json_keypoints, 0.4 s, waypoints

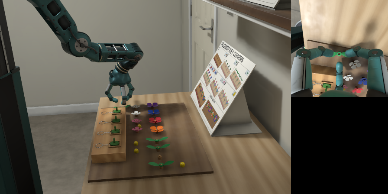R 283 309 33, 0 0 -100, 100 -4 0, 35, tips 0 -26 137, 22 13 137, -22 13 137. Base. Camera 707 -1031 592, -21 91 -36, 98 21 -5
{"arm": {"points": [283.4, 307.9, 152.8, 255.9, 309.5, 32.9, 310.4, 307.5, 32.7], "thumb": [0.0, -25.9, 136.8], "index": [22.0, 12.7, 136.6], "middle": [-22.1, 12.7, 136.5]}, "base": [0.0, 0.0, 0.000]}

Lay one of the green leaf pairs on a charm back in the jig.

{"arm": {"points": [282.9, 306.3, 125.4, 255.5, 308.2, 5.5, 309.7, 305.7, 5.4], "thumb": [0.0, -26.2, 136.3], "index": [21.6, 13.1, 136.6], "middle": [-21.7, 13.1, 136.6]}}
